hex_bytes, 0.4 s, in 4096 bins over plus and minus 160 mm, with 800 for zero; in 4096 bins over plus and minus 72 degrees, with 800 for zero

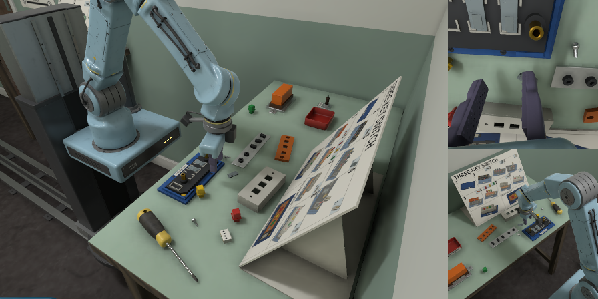R -24 459 575, -1 100 0, 28 0 96, 39. Camera 513, -1 61 80, 100 2 0

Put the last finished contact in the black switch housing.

69E87081F7FA806AF1739
